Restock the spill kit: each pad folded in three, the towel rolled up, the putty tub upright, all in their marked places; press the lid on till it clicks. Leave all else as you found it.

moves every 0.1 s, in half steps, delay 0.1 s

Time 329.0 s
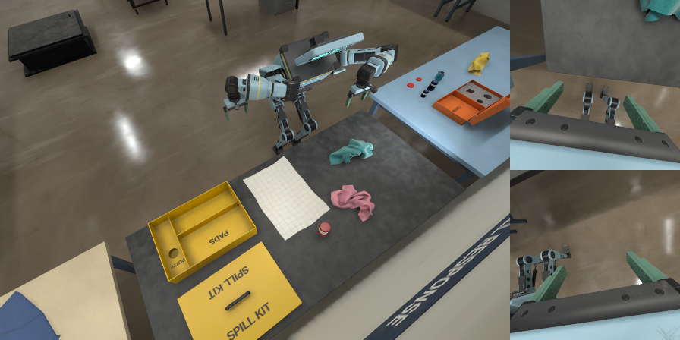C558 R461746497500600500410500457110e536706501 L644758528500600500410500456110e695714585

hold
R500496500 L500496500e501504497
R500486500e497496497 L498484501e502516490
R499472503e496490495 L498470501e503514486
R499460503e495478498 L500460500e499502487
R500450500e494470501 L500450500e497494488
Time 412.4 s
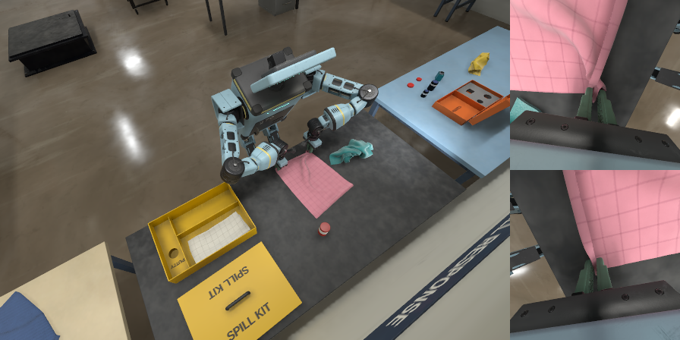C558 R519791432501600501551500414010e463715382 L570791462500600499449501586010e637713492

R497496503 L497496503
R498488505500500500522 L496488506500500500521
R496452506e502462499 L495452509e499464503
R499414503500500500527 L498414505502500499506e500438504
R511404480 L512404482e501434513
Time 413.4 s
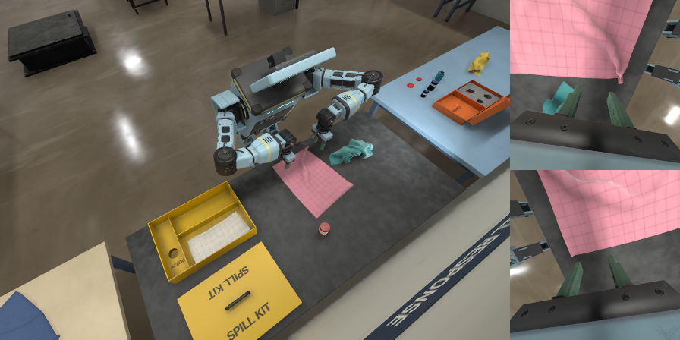C558 R528760416500600500551500414047e459696383 L580760447500600500449500586047e637695496

R531452445 L533450446e491478493
R521470467 L521470467e493484494
R509486485500500500500 L509488485e497492497
R503496497500500500503 L502496495500500500503
R500502500
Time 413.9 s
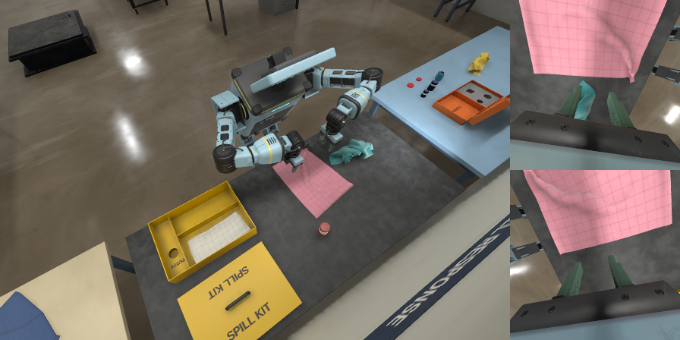C558 R533752408500600501551501414050e460694383 L585752438500600500449500586051e636692495

hold
hold
hold
R501506502 L501506502
R502536504500496500500 L499536503500496500500
R503570507500494500500 L497570503500494500500
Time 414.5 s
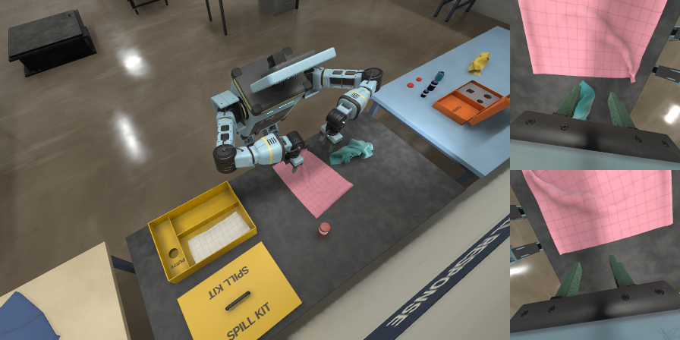C558 R533755408500600501552501415050e460695383 L585755439500600500448500585050e636693494

R506596508500494500500e515544494 L493594505500494500500
R506608508499492498500e518546497 L492606506498492501500e500548485
R504610509499492498500e518554497 L492610508498492501500e495550485
R504604509500494500500e522556499 L493604505498494501500
R502592506500496500500e518548501 L497592503500496500500
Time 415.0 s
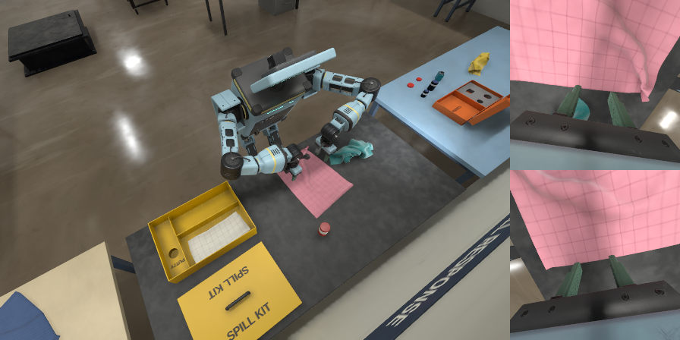C558 R535783410500600501558501418050e466709382 L583783440500600500442500582050e637707491

R501574502 L499574503
R500546500 L500544500
R498524501 L500522500
L499508498
hold
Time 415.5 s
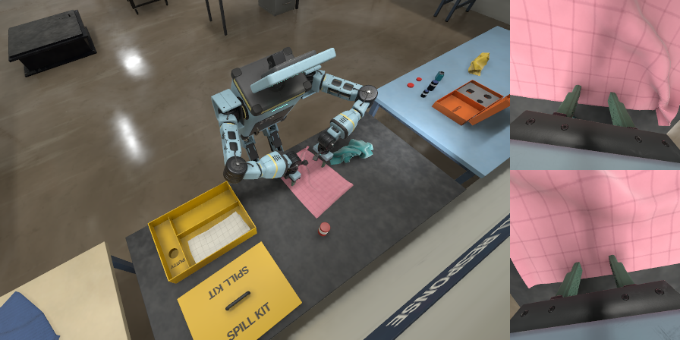C558 R535793410501600500559499419050e467715382 L583794440500600500442500581050e636713489

hold
R498510501503500501496 L500504500500500500496
R498508501 L500506500501500502500
R498508501503500501496 L502506499503500503496
R497506499 L503506501503500503500
R496506500503500501496 L503508501503500503496
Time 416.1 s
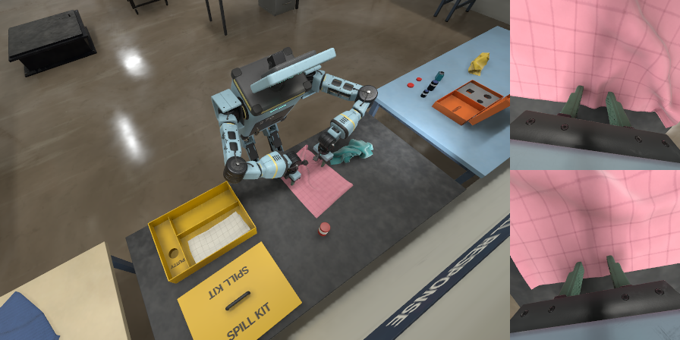C558 R535793410501600500559500419043e467715382 L583794440499600501442499581042e636713489

L503508503503500503500
R496506500501500502496 L502508504505500502496
R498508501 L501508502505500502500
R498506501501500502496 L499508503505500502496
R501506502 L498508501
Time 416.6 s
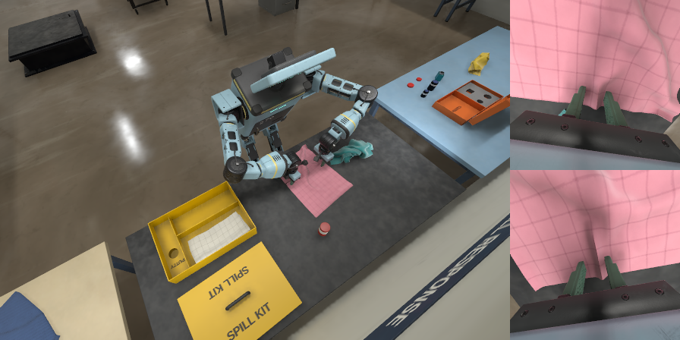C558 R535793410501600500559499419031e467715382 L583794440498600503442497581030e636714489

R501508502503502501496 L496508502503500503496
R501506502
R501506502502500499496 L496508502503500501496
R502506504
R501506502503500501496 L496508502503500501496
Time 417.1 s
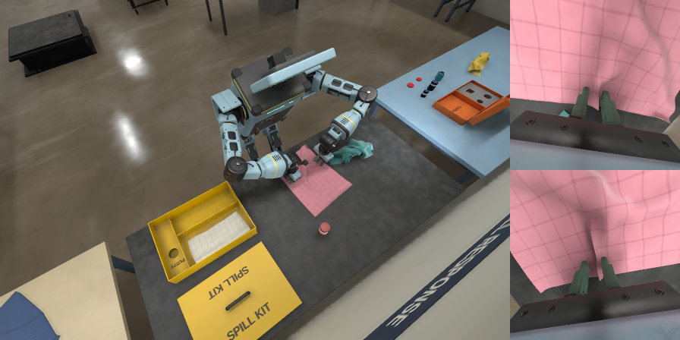C558 R535793411501600500559499419024e467715382 L583794440498600503442496581023e635714488

R501506502 L498508501
R500506500500500500496 L498508501502500504496
hold
R498506501503500501496 L499508503503500501496
R498506501503500501500
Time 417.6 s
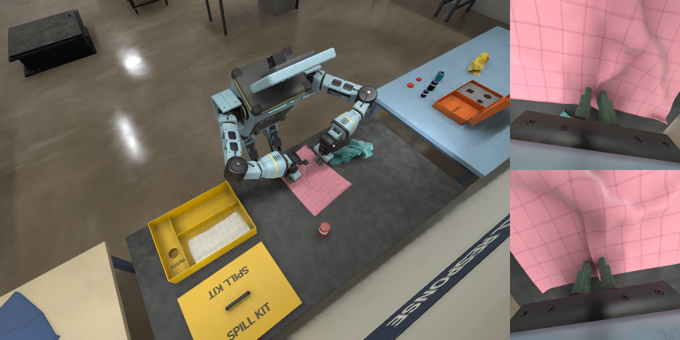C558 R536793411501600500559500419012e467715382 L582794440498600503442496581011e635714488

R498506501500500500497 L499508503503500501497
hold
R498506501503500501497 L501508502501500502497
hold
R498506501501500502497
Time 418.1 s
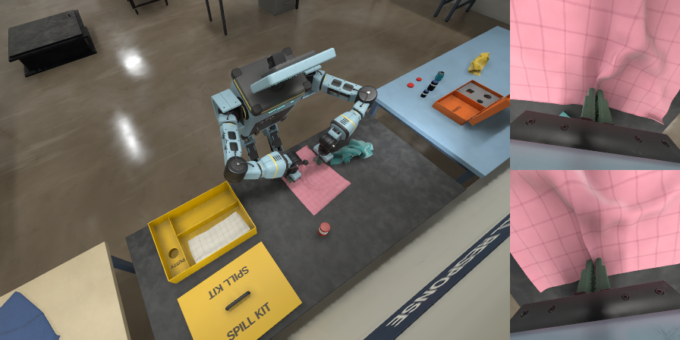C558 R536793411501600500559500419004e467715382 L582794440497600503442496581002e635714488

hold
hold
hold
R498478501499504498500 L503478501497500497500
R499444498494506496505 L504448500493502494500
R499412494491506493500 L506416499488506492500
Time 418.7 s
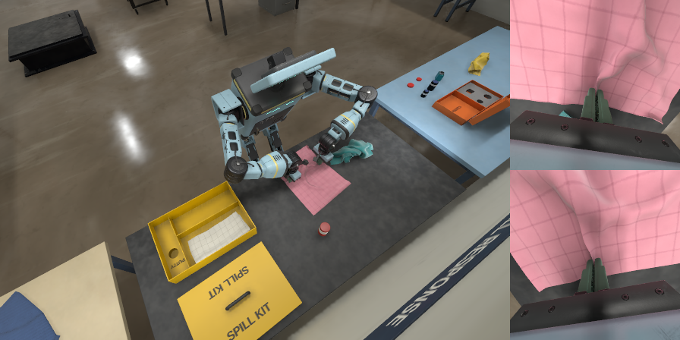C558 R535790411501600499557498418002e466712382 L583791440499600502442498582002e636711490

R498400496489506494500e483436501 L506400499485506491500e505438517
R499392492488506492500e484430503 L507394495484506489500e502432521
R502392488488506492500e483434505 L505394491484506489500e496436517
R503396486488504492500e483442507 L505396487486504488500
R505394481485502491500e481440511 L505396482486502488500e493464505
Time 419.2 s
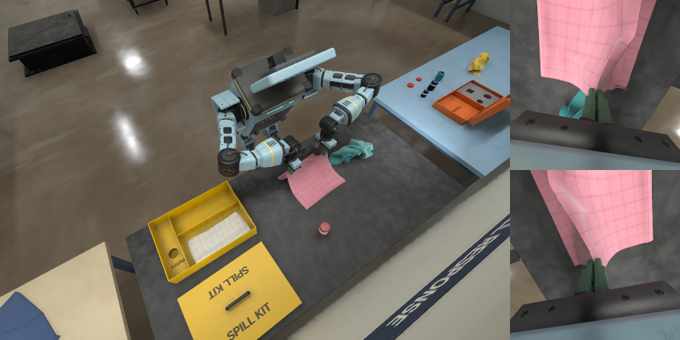C558 R535762408508599488552485416002e461695383 L584763438508599487447515584002e637694495

R504394479485500491500e480442513 L504396479484500489500e491448510
R503396477483500492500e480446515 L504396479485500491500e486434513
R505394476483500490500e481448517 L503392477485500491500e483436512
R505394476484500489500e481452517 L503396477485500491500
R505394476484502489500e485452520 L505396476484500489500
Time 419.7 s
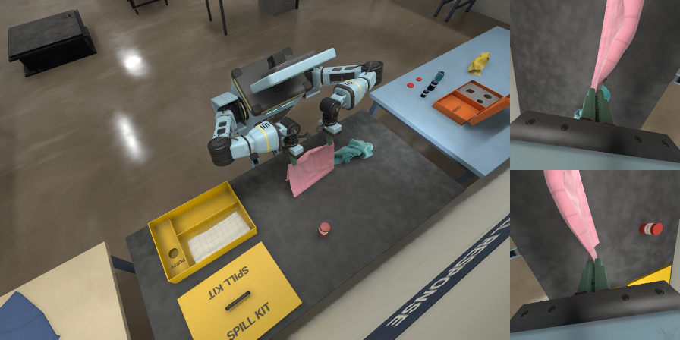C558 R536733403517595473550468419002e455680387 L585734433517595473450531581002e633679498

R505396476485500491500e486458519 L505396476484500489500
R505394476485500491500e487458521 L505394476484500489500
R506398478484500489500 L503398477485500491500
R504424483488500492500 L502424484489500494500
R502454490492500497500 L502454490491500495500
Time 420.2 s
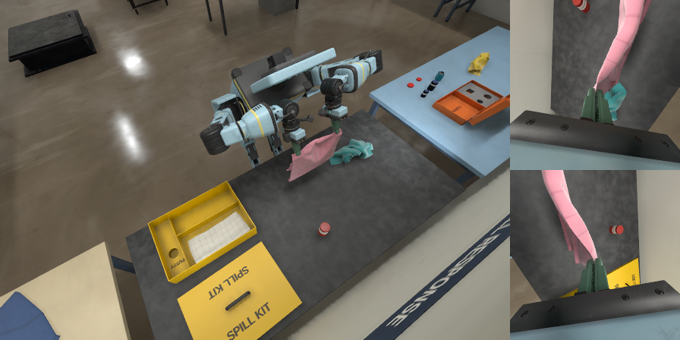C558 R537705397525588460546453425002e452670392 L586706426525588460453547575002e628668500

R502478495495500498500 L503478492
hold
hold
hold
R500500500
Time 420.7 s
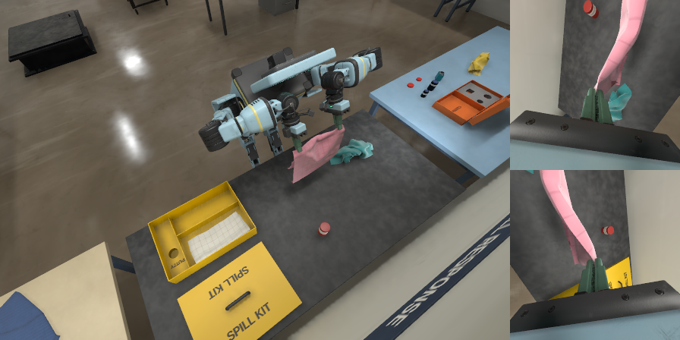C558 R538700396527587458545450426002e452669393 L587701425526587458454549574002e627667500

hold
L501502502
hold
hold
hold
